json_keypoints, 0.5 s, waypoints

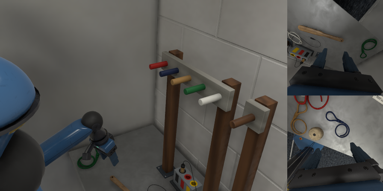R 340 -426 981, 4 0 -100, 35 -94 2, 94. L 493 128 977, 28 0 -96, -12 99 -4, 51. Base. Camera 42 -535 1728, 60 62 -50, 72 -69 1
{"right": {"points": [334.8, -426.2, 1100.5, 320.1, -373.0, 979.6, 359.7, -479.9, 981.6]}, "left": {"points": [459.8, 127.8, 1092.2, 488.9, 162.8, 975.7, 497.2, 92.3, 978.2]}, "base": [0.0, 0.0, 0.000]}

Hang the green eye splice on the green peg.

{"right": {"points": [334.7, -426.0, 1100.5, 320.0, -372.9, 979.6, 359.7, -479.8, 981.6]}, "left": {"points": [471.0, 209.3, 1072.7, 529.7, 245.3, 970.3, 500.4, 199.5, 953.3]}}
